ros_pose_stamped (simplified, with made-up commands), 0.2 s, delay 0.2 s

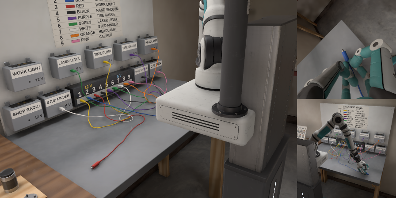R 272 -512 38, -7 -63 -77, 9 77 -64, 19, tips 0 28 100, 25 -8 108, 9 10 145, -9 7 142, -25 -8 109. Base. Camera -283 769 526, 60 -71 -36, -78 -63 -5
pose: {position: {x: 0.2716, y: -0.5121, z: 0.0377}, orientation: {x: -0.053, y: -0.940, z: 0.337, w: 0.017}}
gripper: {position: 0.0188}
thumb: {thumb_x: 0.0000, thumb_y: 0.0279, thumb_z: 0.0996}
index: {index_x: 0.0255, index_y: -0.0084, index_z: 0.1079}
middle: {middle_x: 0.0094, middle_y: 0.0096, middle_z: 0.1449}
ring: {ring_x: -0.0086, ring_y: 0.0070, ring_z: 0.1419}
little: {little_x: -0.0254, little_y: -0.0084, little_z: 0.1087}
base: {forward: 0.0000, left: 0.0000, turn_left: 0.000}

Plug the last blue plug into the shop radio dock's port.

pose: {position: {x: 0.2710, y: -0.5118, z: 0.0519}, orientation: {x: -0.053, y: -0.940, z: 0.336, w: 0.017}}
gripper: {position: 0.0041}
index: {index_x: 0.0250, index_y: -0.0080, index_z: 0.1083}
middle: {middle_x: 0.0045, middle_y: 0.0088, middle_z: 0.1431}
ring: {ring_x: -0.0041, ring_y: 0.0063, ring_z: 0.1401}
little: {little_x: -0.0255, little_y: -0.0080, little_z: 0.1095}
base: {forward: 0.0000, left: -0.0002, turn_left: 0.000}
